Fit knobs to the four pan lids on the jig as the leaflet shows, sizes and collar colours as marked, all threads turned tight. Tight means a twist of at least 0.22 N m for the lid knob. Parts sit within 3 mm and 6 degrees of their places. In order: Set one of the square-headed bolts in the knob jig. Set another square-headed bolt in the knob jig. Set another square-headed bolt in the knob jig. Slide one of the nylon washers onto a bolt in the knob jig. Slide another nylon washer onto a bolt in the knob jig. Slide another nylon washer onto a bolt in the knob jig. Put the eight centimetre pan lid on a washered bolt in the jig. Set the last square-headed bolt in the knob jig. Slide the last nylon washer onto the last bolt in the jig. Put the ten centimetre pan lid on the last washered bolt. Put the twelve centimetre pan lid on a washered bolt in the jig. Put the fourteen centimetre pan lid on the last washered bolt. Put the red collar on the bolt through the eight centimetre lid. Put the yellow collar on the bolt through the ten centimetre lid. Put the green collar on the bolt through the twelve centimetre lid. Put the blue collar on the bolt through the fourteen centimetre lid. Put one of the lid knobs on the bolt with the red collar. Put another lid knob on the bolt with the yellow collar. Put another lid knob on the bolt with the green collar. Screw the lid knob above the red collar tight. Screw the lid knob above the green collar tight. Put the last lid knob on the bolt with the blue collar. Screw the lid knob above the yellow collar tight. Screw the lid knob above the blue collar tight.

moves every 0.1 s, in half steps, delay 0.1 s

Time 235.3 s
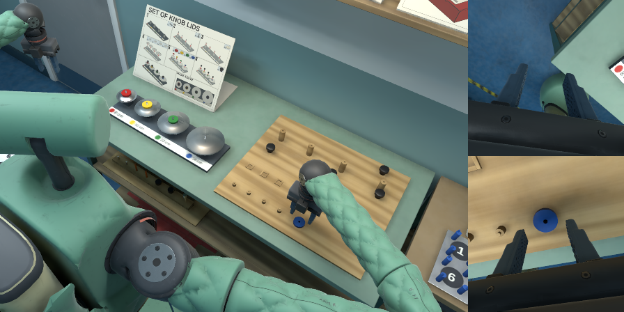C550 R563769417500600500582500443052e600692299 L337739548500600500600500490048e247706463

hold
hold
R500508498
R500518500
R500530500
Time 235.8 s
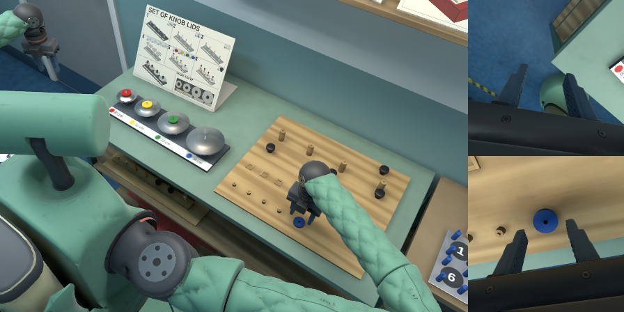C550 R563770417500600500582500443052e600692299 L337739548500600500600500490048e247706463

R500534498
R500528496
R500516496
hold
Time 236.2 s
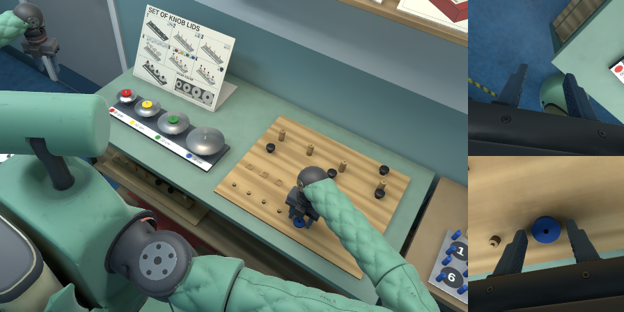C550 R563777418500600500583500444052e601694300 L337739548500600500600500490048e247706463

hold
R500498498500500500460
R500498498500500500460
R500498498500500500460
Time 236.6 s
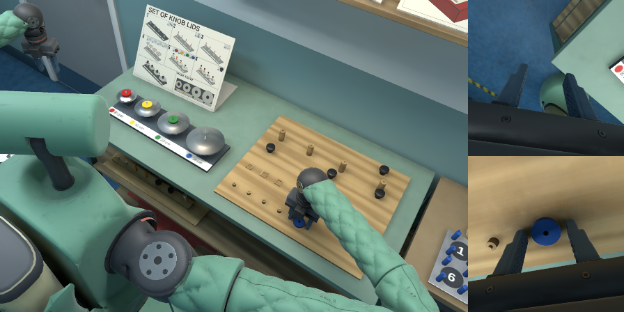C550 R563778418500600500583500444041e601694301 L337739548500600500600500490048e247706463

R500498498500500500465
hold
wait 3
R500488496
R500474498
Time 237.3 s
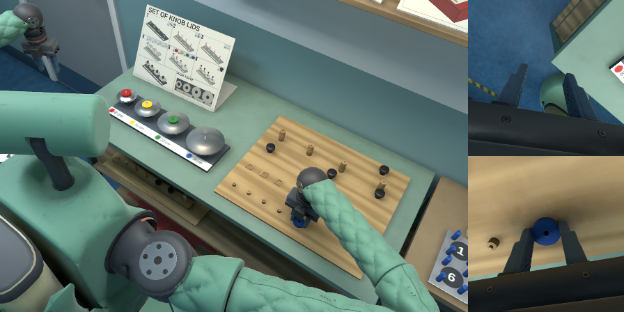C550 R563778418500600500583500444035e601694301 L337739548500600500600500490048e247706463

R498460500
R496450502
R489436507e503476512
R481424517e506466529
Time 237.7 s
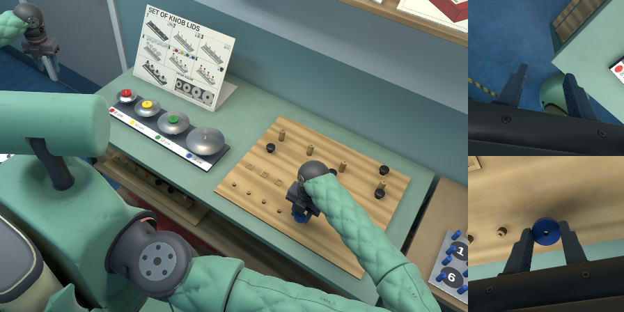C550 R562769418500600500582500443035e600693300 L337739548500600500600500490048e247706463

R465422533
R448426550
R433442563
R426458568e517450618
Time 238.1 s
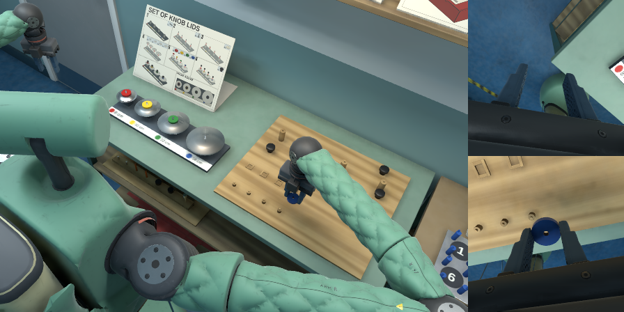C550 R554753427500600500582500443035e602685309 L337739548500600500600500490048e247706463

R422474572e512452629
R422484574e505458633
R420492574e499466636
R420496574e493470636
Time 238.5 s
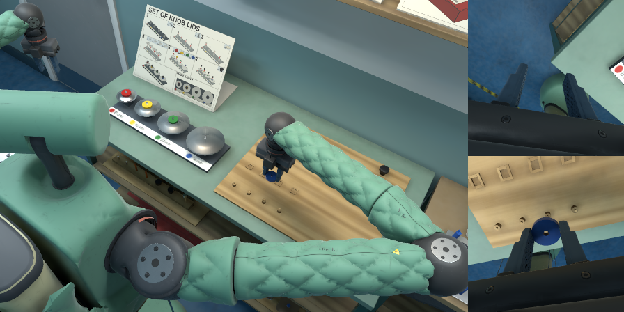C550 R537748443500600499582500443035e605675335 L337739548500600500600500490048e247706463

R420498574e485474637
R420498576e479478637
R420498576e473482632
R420498574e468486628
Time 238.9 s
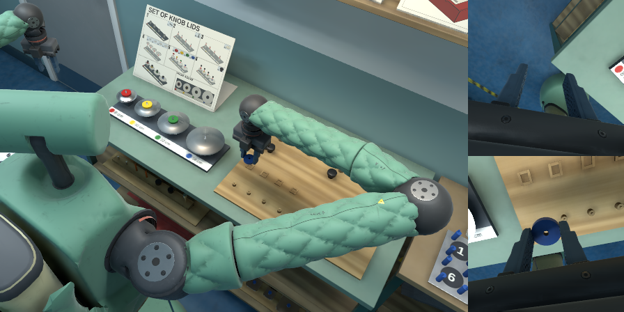C550 R519748459500600499583500443035e602668364 L337739548500600500600500490048e247706463

R418498576e459492631
R420498574e456492623
R420500574e450494620
R420502574e447498616
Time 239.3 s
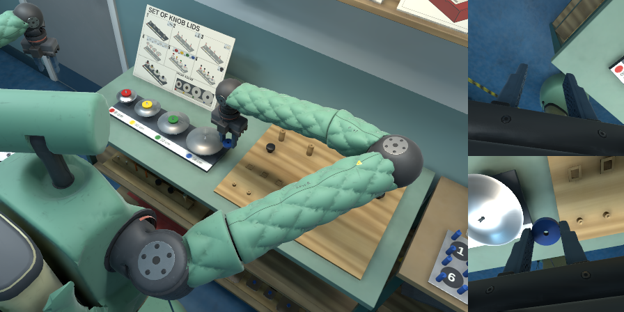C550 R502749476500600499582500443035e594665390 L337739548500600500600500490048e247706463

R428506567e448506604
R437508559e451510590
R454514544e460512569
R468518530
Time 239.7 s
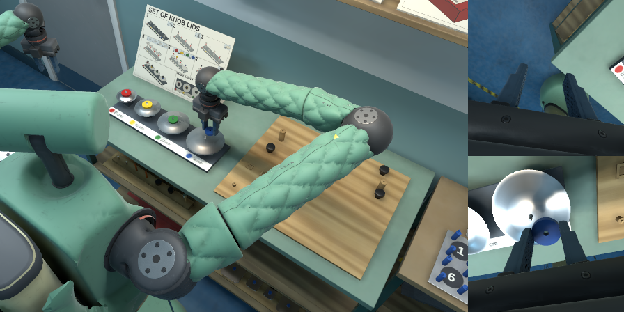C550 R487751490500600499582500443035e583665411 L337739548500600500600500490048e247706463

R485520513
R496522502
R500518498
R500514496
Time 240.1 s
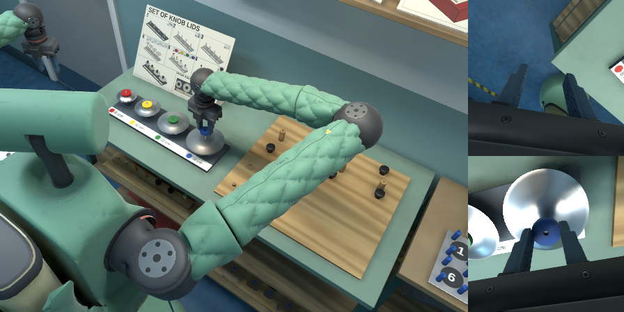C550 R484756493500600500583500444035e580667417 L337739548500600500600500490048e247706463

R500510498
R500506498
R500502498
R500502496
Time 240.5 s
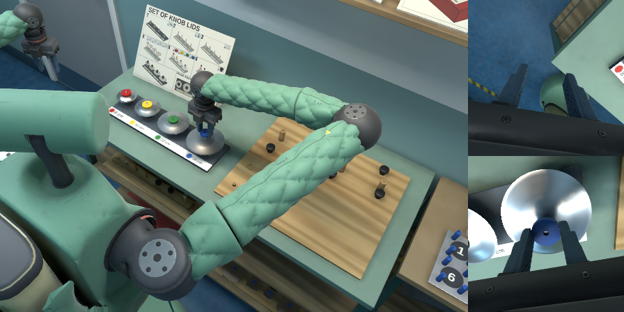C550 R484758494500600500583500444035e580669418 L337739548500600500600500490048e247706462

hold
hold
hold
R502498498
R502502498
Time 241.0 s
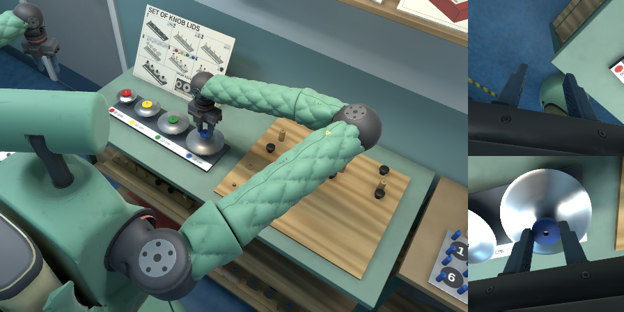C550 R484758493500600500583500444035e580669418 L337739548500600500600500490048e247706463

R500504498
R500506498
R500506498
R500508496
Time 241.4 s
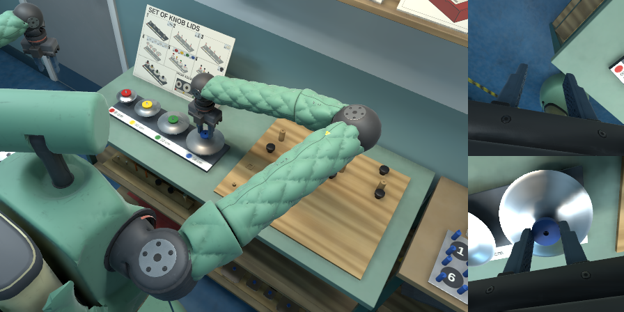C550 R484760494500600500582500443035e580670418 L337739548500600500600500490048e247706463

R500510496
R500512498
R500508498
R500506498
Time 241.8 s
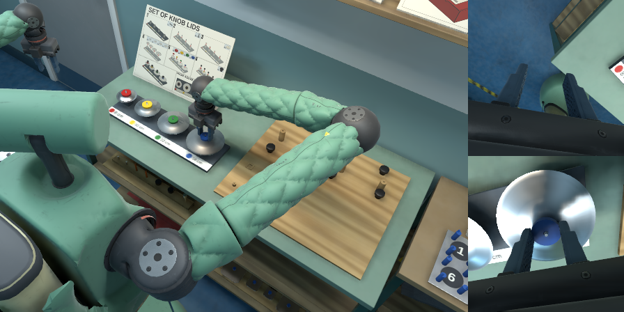C550 R484763494500600500583500443035e580672419 L337739548500600500600500490048e247706463

hold
hold
hold
R502498496500500500511
hold
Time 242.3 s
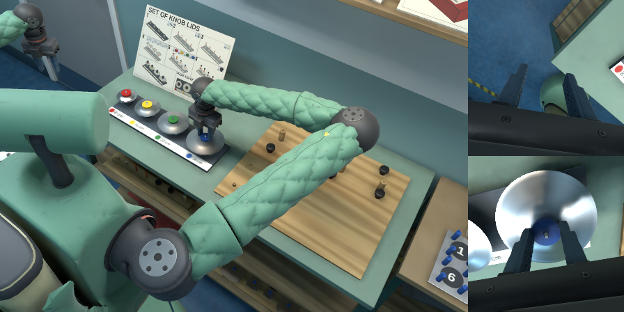C550 R484764494500600500583500444035e580672419 L337739548500600500600500490048e247706463

hold
hold
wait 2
R500480498
R502464498e496482500
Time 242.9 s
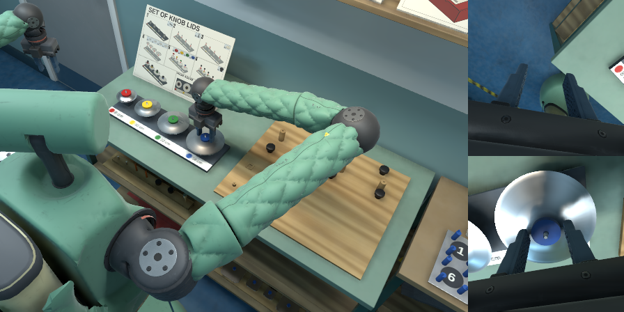C550 R484764493500600500583500443046e580672419 L337739548500600500600500490048e247706463

R520460496e505482486
R544468496e516490471
R573476496e528498456
R589484495500500500503e532504448
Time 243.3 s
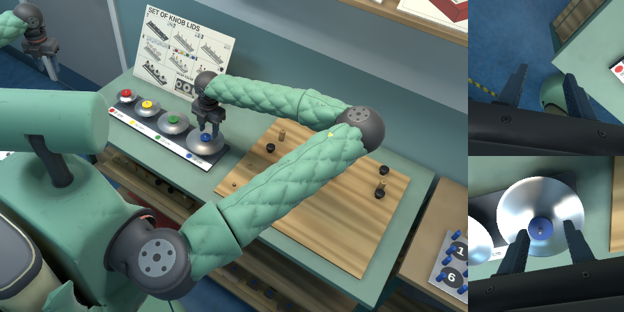C550 R488757493500600500583500443046e582668414 L337739548500600500600500490048e247706463

R601490496e535510445
R603494494e533512444
R603496496e530514446
R605498496e528514446
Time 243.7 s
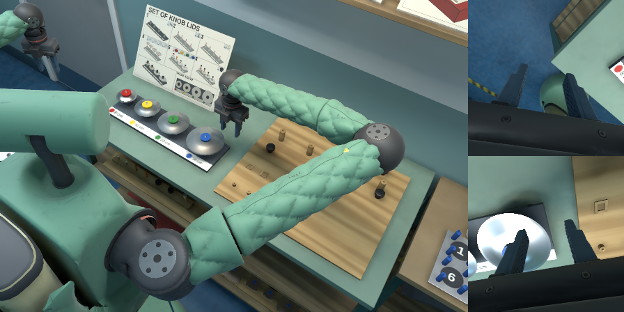C550 R508755493500600500583500444049e590669401 L338738548500600500600500490048e247706462

R601504494e524516452
R603510494e522518456
R593518495e517522467
R575524496e512522479
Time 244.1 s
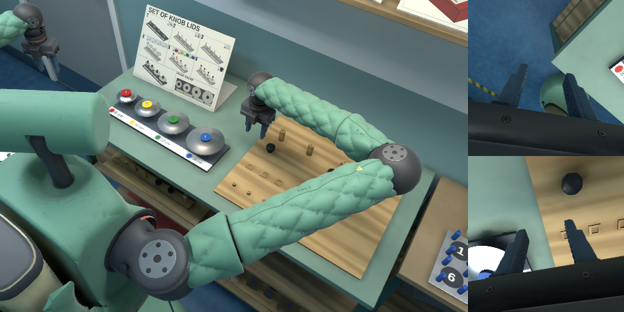C550 R530756493500600500583500444049e596672388 L337739548500600500600500490048e247706462

R552532496
R528534498
R512532497
R504526496
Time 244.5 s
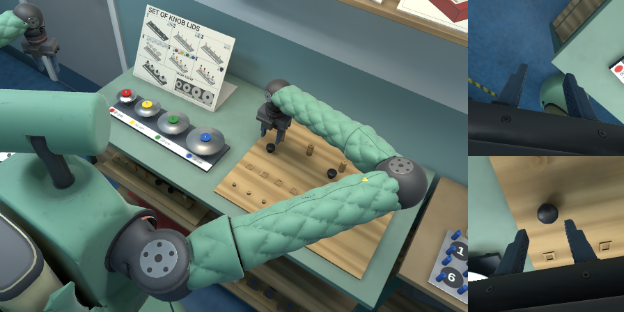C550 R542763492500600500583500444049e599677383 L337739548500600500600500490048e247706462

R500520496
R500516498
R500512498
R500506498
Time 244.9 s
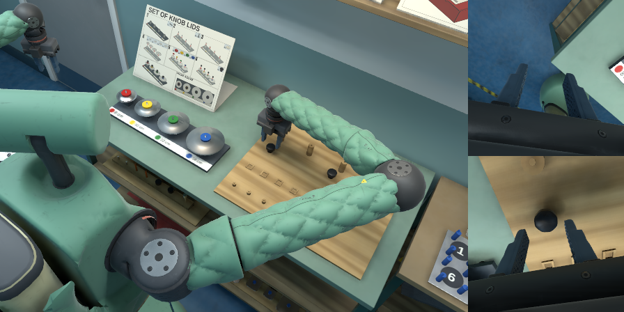C550 R543768492500600500583500444049e599679384 L337739548500600500600500490048e247706462

hold
R500498498
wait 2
R504508498
R506518500
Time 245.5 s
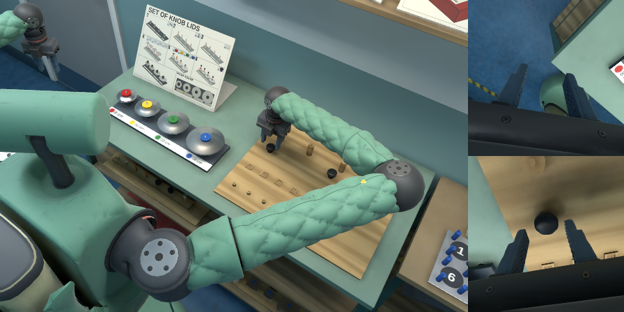C550 R543769492500600500583500444049e599680384 L337739548500600500600500490048e247706462

R504530500e497514516
R502534498e497512516
R500528498
R500514498
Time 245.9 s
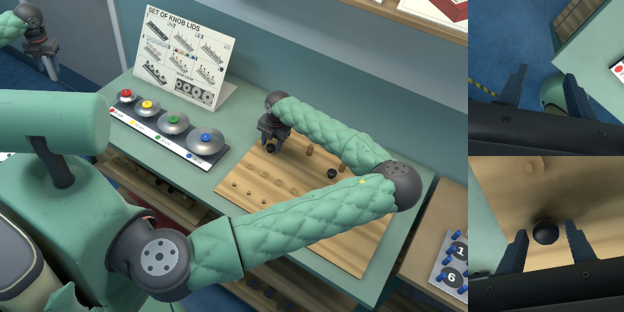C550 R543776493500600500583500444049e599682385 L337739548500600500600500490048e247706462

hold
hold
R500498498502500500483
R500498498
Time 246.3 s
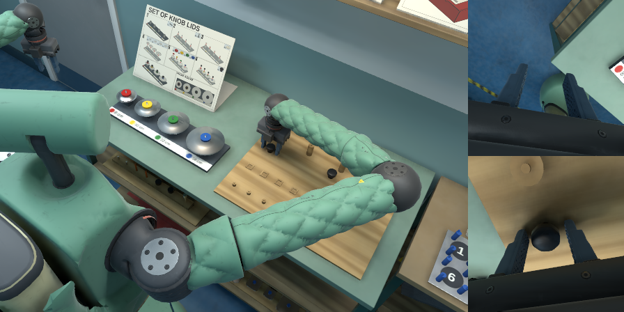C550 R543778493500600500583500444049e599683386 L337739548500600500600500490048e247706462

R500498498500500500500
hold
R500498496500500500497
hold
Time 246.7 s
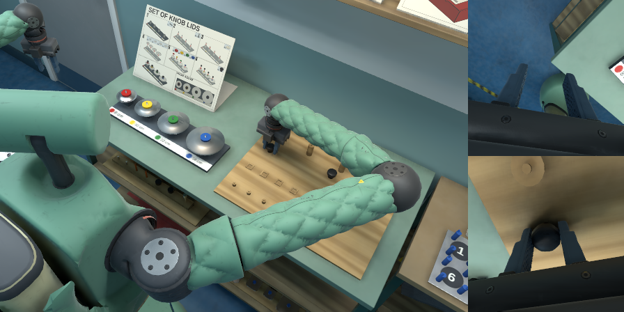C550 R543778493500600500583500444033e599683386 L337739548500600500600500490048e247706462

hold
hold
R500486498
R500472498
R500458498
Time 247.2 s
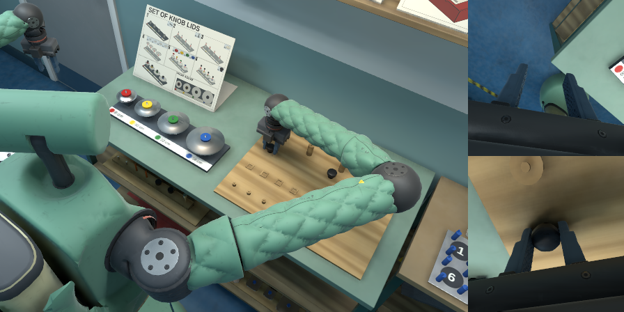C550 R543777493500600500583500444033e599683386 L337739548500600500600500490048e247706462

R496450498
R488438499e493474507
R476426502e489464515
R452420504e484462527
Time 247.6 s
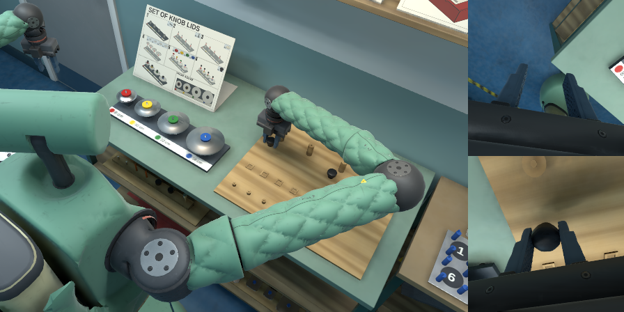C550 R542767493500600500582500443033e599679384 L337739548500600500600500490048e247706462

R429422504e479462538
R413438509e474468552
R405454512e469472562
R396470516
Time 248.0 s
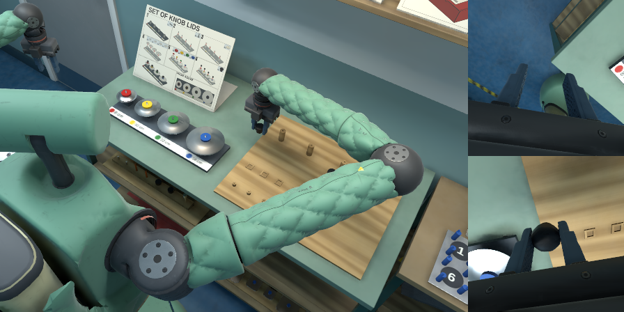C550 R529752495500600500583500443033e595670390 L337739548500600500600500490048e247706462

R396480522
R398490526e453492587
R395494530e446492592
R397496532e442496592
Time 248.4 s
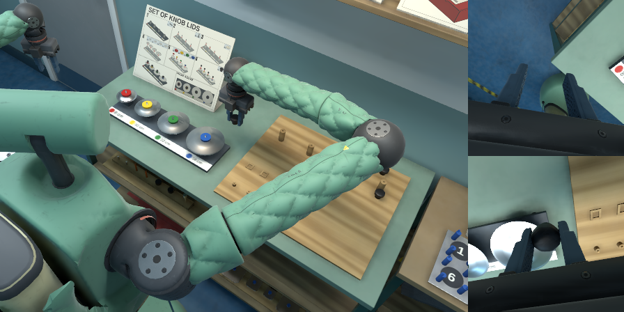C550 R507748500500600500582500443033e587666405 L337739548500600500600500490048e247706463

R397498536e439498591
R403498538
R402496542
R404498544e427506586
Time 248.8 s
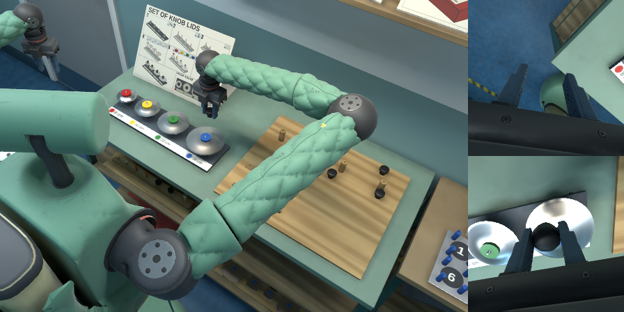C550 R485748508500600500582500443033e574664423 L337739548500600500600500490048e247706463

R406498547e423508584
R404496546e421510580
R404498544e418510576
R406496545e414510573
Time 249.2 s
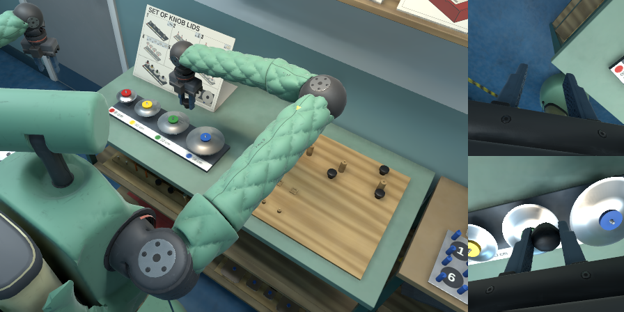C550 R464748518500600500582500443033e559664439 L337739548500600500600500490048e247706463

R404496544e410512571
R404496546e408514567
R406498545e407518563
R404496546e403522560
